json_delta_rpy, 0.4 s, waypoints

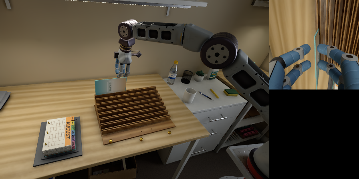R 864 -529 1026, 8 -15 -99, -19 97 -16, 12, tips 19 -14 147, 18 14 146, -18 14 147, -18 -14 147. Base. Camera 950 209 1458, -19 -79 -58, -98 16 10

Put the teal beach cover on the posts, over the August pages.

{"arm": {"position": {"x": 0.0, "y": 0.4, "z": -24.8}, "index": {"index_x": 0.0, "index_y": 0.6, "index_z": 0.1}, "middle": {"middle_x": 0.0, "middle_y": 0.4, "middle_z": 0.0}, "ring": {"ring_x": 0.0, "ring_y": -0.2, "ring_z": 0.2}}, "base": {"forward": 0.0, "left": -0.2, "turn_left": 0.0}}
